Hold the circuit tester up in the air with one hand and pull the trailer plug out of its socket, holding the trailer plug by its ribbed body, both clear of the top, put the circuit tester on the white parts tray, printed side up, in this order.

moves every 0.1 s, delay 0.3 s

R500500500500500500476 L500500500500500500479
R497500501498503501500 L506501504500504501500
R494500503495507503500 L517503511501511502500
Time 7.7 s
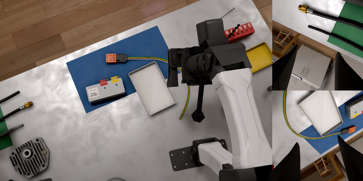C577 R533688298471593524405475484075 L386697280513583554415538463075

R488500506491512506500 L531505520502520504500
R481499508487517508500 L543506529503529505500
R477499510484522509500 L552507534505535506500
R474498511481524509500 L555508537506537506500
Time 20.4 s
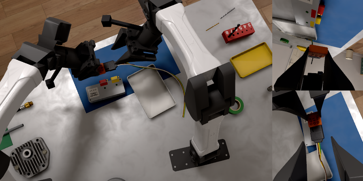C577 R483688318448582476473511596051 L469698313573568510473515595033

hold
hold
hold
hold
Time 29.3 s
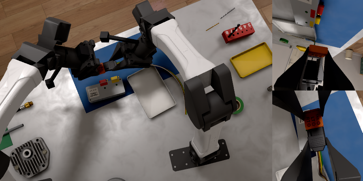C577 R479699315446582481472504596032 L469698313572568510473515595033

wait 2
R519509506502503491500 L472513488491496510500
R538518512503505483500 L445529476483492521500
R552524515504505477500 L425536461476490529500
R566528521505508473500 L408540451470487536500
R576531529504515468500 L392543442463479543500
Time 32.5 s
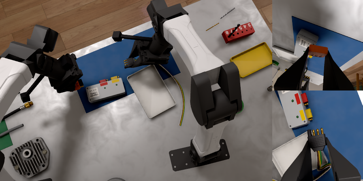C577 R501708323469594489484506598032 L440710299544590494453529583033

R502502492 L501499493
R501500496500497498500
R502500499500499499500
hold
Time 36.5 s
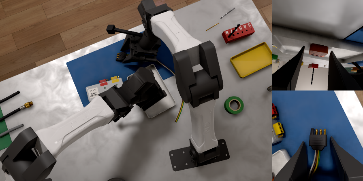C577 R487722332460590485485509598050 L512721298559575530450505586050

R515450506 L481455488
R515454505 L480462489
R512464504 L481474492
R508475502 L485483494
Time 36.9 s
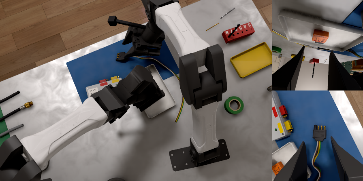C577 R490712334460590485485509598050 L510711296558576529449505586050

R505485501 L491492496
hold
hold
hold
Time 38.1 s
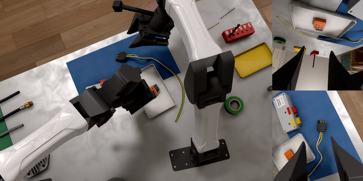C577 R495694335460590486485509599050 L502697292559575530449505586050

hold
hold
hold
hold
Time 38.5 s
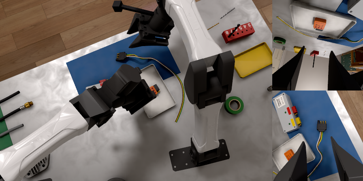C577 R495694335460590486485509599050 L502697292559575530449505586050

done
